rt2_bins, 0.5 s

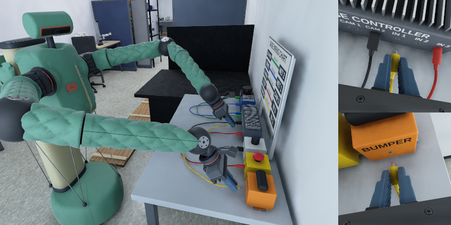R 1036 -403 38, 60 0 -80, 0 -100 0, 13. L 1036 9 41, 62 0 -79, 0 -100 0, 12. Base. Camera 979 -940 586, -25 85 -46, 96 26 -4

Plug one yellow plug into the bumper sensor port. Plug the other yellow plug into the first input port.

0 128 129 128 128 128 128 255 128 130 127 128 128 128 255 128 128 128
